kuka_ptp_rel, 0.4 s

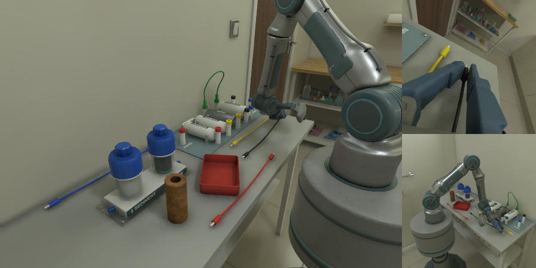R joints 6 45 126 -107 57 -24, 505 -249 41, 25 -83 -50, -89 -40 22, 11. Torso joints 149. Base. Camera -206 664 508, 75 -48 -46, -54 -84 0

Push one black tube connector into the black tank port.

PTP_REL {A1 2.48, A2 -13.09, A3 0.64, A4 15.99, A5 -17.00, A6 -16.92}
GRIP(0.0)
